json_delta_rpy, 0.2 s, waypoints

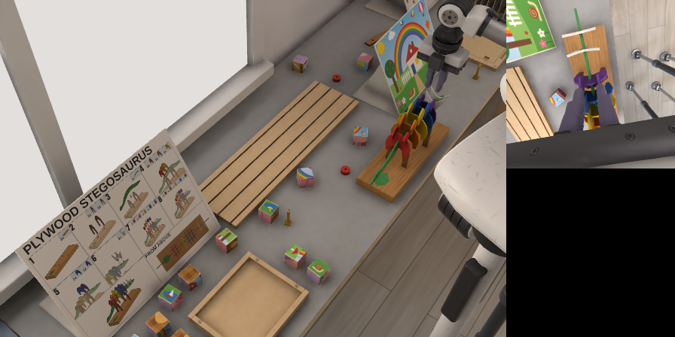R 567 -256 219, 0 0 -100, -96 -27 0, 18. Base. Camera -103 800 1232, 53 -38 -75, -59 -81 -1

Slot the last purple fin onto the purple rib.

{"arm": {"position": {"x": 34.4, "y": -8.7, "z": 22.9}, "rotation": {"roll": 0.0, "pitch": 0.1, "yaw": 0.1}, "grip": 0.36}, "base": {"forward": 0.1, "left": 0.0, "turn_left": 0.0}}
